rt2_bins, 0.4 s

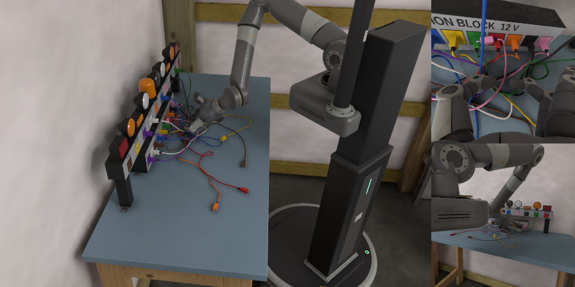R 507 368 888, 69 35 -63, 56 -82 15, 24, tips 0 -25 158, 30 122 159, 0 22 160, -30 124 157. Base. Camera -620 1119 1778, 63 -50 -60, -62 -78 0

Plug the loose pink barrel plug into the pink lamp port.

0 129 129 125 127 127 127 218 128 130 129 128 128 128 128 126 128 128 128 128 128 128 128
